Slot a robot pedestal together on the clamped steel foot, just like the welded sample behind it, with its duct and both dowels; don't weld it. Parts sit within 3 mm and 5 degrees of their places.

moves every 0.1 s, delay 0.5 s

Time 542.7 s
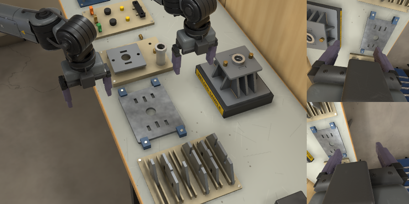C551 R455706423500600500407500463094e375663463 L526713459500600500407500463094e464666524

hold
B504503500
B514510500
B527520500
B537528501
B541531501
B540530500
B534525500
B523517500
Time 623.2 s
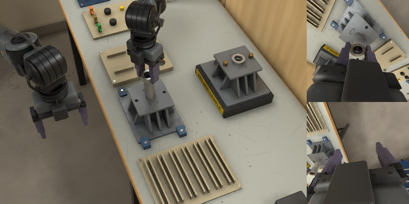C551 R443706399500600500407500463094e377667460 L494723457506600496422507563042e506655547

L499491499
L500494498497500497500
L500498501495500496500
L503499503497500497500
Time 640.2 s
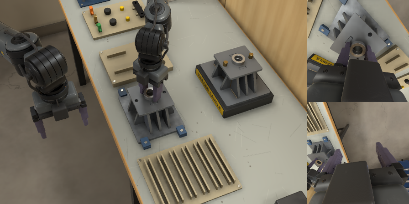C551 R443706399500600500407500463094e377667460 L495743456499600498422501562042e500658542

L500502500
L501502500
L500501500
hold
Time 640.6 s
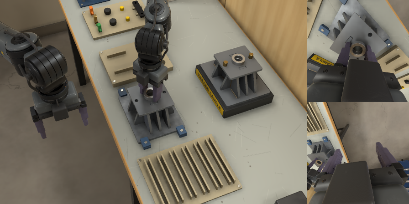C551 R443706399500600500407500463094e377667460 L495743456499600498421500562042e500658542

L500501500
hold
hold
L500501500500500500513
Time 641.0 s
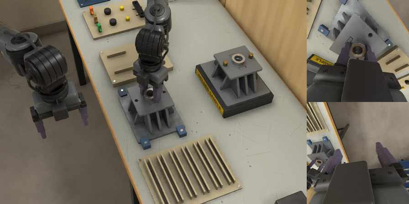C551 R443706399500600500407500463094e377667460 L495744456499600498421500562042e500658542

hold
hold
hold
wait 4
L500491501
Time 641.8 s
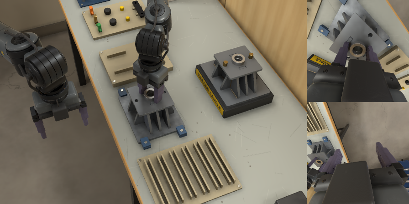C551 R443706399500600500407500463094e377667460 L495744456499600498422500562055e500658542

L500482502
L500479507500503500500
L501481516500507500478
L502486530500513499500
L502490542501520499500
L503494551501526499500e522469538
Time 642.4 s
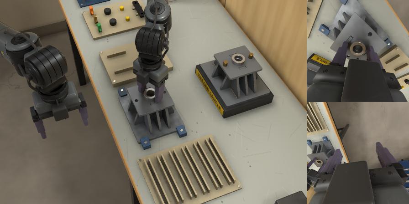C551 R443706399500600500407500463094e377667460 L495740457499600498421500562055e498657543

L503498555500528500500e539462536
L503500558500529500500e560456527
L503500558501530500500
L502502558501529500500
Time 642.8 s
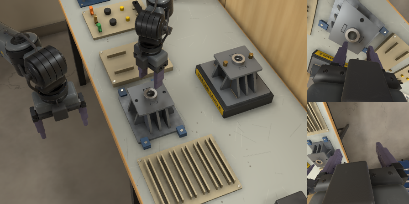C551 R443706399500600500407500463094e377667460 L496733471500600499439501579033e501650554

L502505556500528500500
L503512551500525499500
L502520543500519499500
L501527532500511500500
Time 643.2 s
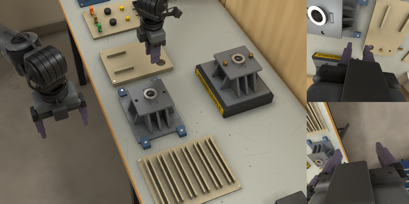C551 R443706399500600500407500463094e377667460 L497733494500600500474500597033e524632567

L501531521
L501529511
L499525506
L500519502
